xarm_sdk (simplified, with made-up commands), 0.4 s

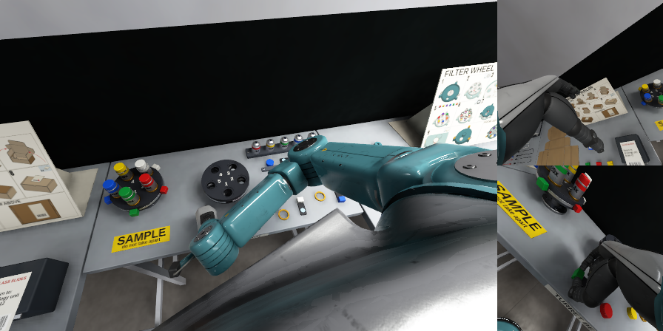R 317 -36 25, 1 1 -100, 98 -21 0, 7, tips 18 31 107, 18 61 109, 6 44 66. L 446 352 528, 0 0 -100, -100 0 0, 96, tips 15 12 123, 21 -106 124, 4 -106 125. Base. Head -31 54. Camera 105 -38 588, 51 -31 -81, -52 -85 0
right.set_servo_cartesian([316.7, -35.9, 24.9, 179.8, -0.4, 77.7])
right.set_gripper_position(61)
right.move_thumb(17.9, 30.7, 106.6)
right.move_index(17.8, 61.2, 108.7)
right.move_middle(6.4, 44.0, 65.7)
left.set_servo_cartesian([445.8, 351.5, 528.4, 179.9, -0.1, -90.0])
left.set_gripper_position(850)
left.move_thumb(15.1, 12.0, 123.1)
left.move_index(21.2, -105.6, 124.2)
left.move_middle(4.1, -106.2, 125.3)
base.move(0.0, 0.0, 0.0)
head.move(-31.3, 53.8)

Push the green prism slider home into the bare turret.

right.set_servo_cartesian([296.1, -63.8, 46.3, 180.1, 0.0, 117.7])
right.set_gripper_position(0)
right.move_thumb(17.9, 39.1, 102.2)
right.move_index(20.0, 50.0, 103.1)
right.move_middle(6.4, 44.0, 63.3)
left.set_servo_cartesian([445.8, 350.9, 528.5, 179.9, -0.1, -90.0])
base.move(-0.2, -0.1, 0.0)
head.move(-31.1, 53.8)
